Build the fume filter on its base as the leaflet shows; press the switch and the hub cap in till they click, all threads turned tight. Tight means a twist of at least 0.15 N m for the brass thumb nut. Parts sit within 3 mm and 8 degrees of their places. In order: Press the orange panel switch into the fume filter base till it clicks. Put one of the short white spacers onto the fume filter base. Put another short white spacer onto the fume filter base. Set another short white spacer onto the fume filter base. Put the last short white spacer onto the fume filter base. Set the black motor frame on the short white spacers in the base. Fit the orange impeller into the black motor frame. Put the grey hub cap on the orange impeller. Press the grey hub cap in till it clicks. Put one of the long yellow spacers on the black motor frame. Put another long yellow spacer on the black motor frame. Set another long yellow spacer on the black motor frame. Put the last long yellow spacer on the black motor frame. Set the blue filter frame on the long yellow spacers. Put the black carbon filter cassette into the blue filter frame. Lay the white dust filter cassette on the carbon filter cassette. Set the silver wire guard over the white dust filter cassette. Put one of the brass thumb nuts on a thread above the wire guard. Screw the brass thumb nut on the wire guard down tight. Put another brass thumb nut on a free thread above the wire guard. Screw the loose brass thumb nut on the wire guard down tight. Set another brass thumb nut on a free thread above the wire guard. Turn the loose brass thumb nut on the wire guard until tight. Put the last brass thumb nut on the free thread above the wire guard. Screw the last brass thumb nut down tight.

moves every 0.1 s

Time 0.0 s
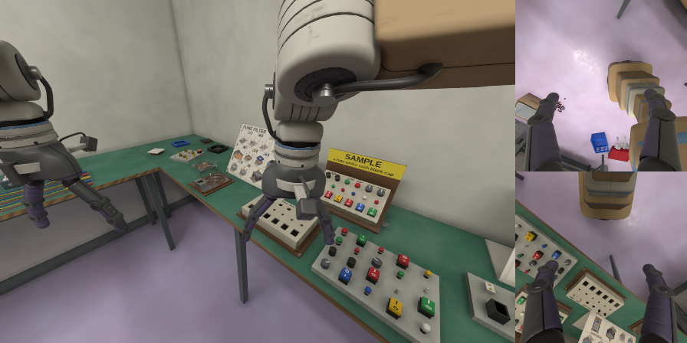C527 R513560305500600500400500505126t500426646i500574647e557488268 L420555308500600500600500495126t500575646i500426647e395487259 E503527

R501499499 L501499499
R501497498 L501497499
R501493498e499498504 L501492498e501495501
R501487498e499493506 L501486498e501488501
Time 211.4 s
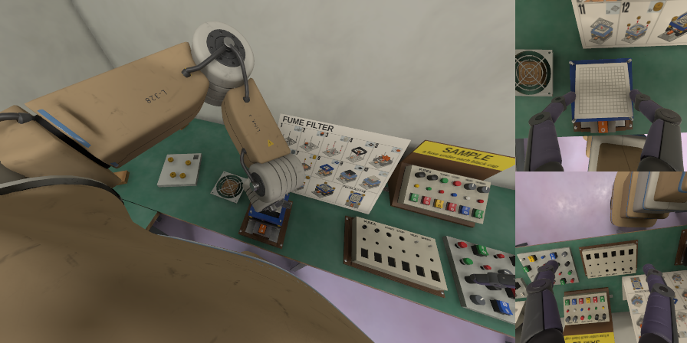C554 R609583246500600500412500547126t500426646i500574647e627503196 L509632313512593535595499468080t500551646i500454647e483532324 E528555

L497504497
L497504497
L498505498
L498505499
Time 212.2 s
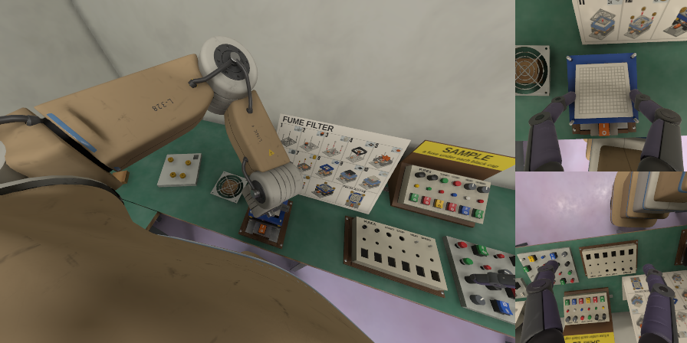C554 R609583246500600500412500547126t500426646i500574647e627503196 L509637313512593535595500468080t500551646i500454647e484536324 E528555

L499501500
L499500501
hold
L499499500
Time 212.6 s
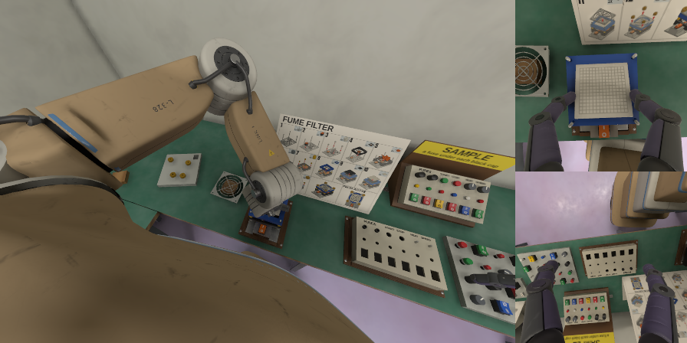C554 R609583246500600500412500547126t500426646i500574647e627503196 L509637313512593535595500468080t500551646i500454647e484536324 E528555

L499499500
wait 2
Lt500489500i500515499
Lt500497500i500505500
Lt500501500i500499500
Lt500503500i500497500
Lt500505500i500494500
Lt500512500i500486500
Lt500507500i500489500
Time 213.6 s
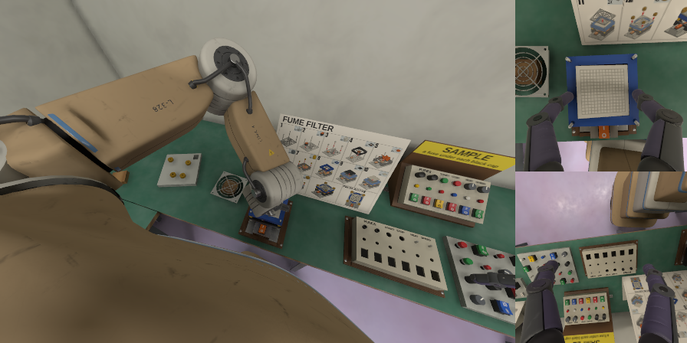C554 R609583246500600500412500547126t500426646i500574647e627503196 L509637313512593535595500468096t500559646i500446647e484536324 E528555

L499498499t500503500
Lt500498500
Lt500499500
hold
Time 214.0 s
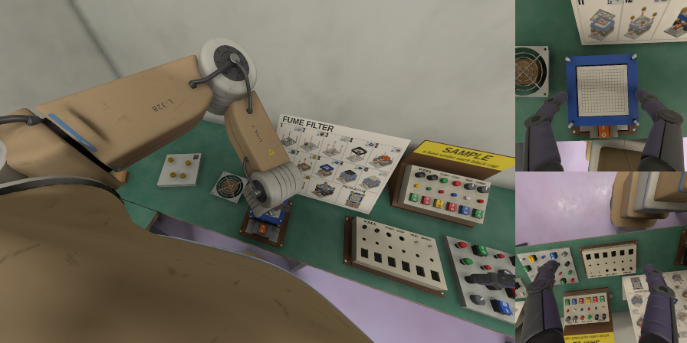C554 R609583246500600500412500547126t500426646i500574647e627503196 L509637313512593535595500468104t500561646i500440647e484536324 E528555

hold
L498498499
L498497499
L499496500
L499497500
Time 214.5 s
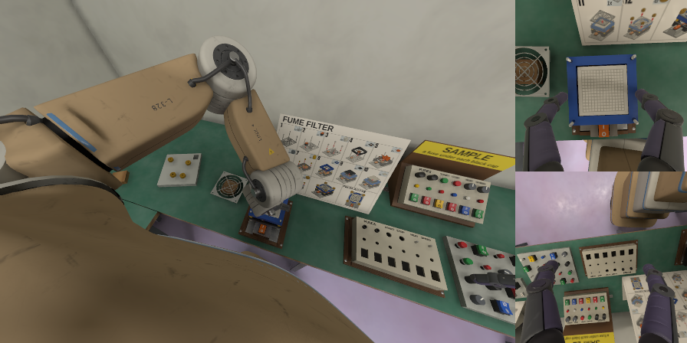C554 R609583246500600500412500547126t500426646i500574647e627503196 L509636313512593535595500468104t500561646i500440647e484536324 E528555

hold
hold
L498494500
L496489501
L491485505500501500500
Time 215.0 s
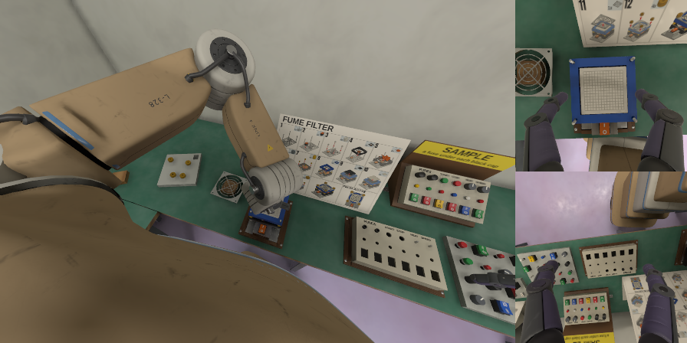C554 R609583246500600500412500547126t500426646i500574647e627503196 L508634313512593535595499468104t500561646i500440647e483534324 E528555

L484486510t500506500i500494500
L472490518500501500500t500513500i500486500
L461496526499501500500t500512500
L452503533499502501500e433504531
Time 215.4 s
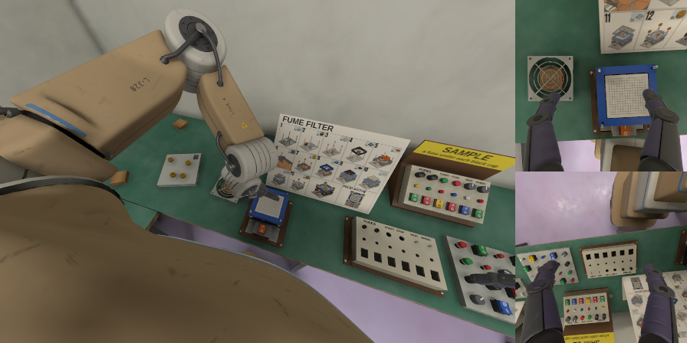C554 R609583246500600500412500547126t500426646i500574647e626503196 L498631321513593535594499466126t500573646i500427647e471530332 E528555

L449508535499502501500e416517529
L449512534499502501500e407523520
L454513531e410524507
L463515525500501500500e429520497
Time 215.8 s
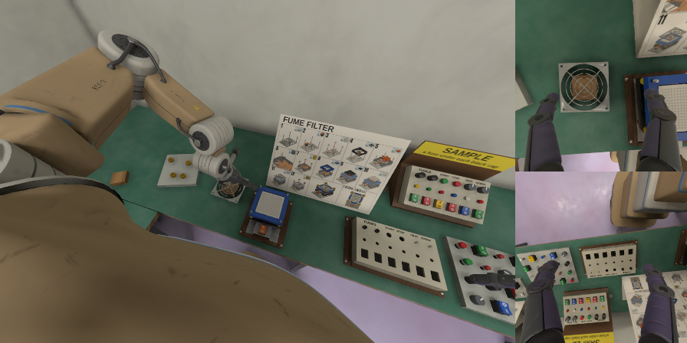C554 R610584245500600500412500547126t500426646i500574647e627504196 L477637336513594533593500464126t500575646i500426647e437538340 E528555

L471518519500501500500
L482519512
L490517507500501500500
L496514502
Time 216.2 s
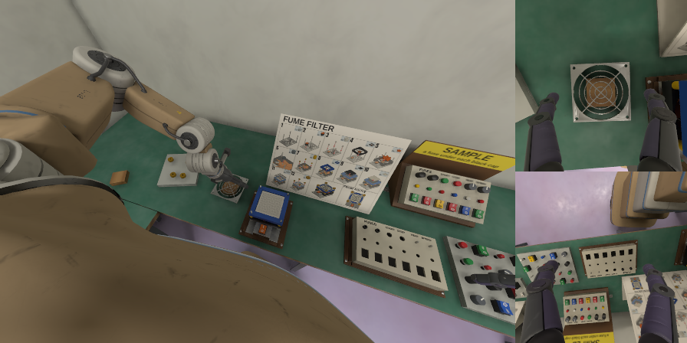C554 R610583246500600500412500547126t500426646i500574647e627503196 L471644341513594532593500463126t500575646i500426647e422544338 E528555

L498509500e496510497
L499504499e497507498
hold
hold
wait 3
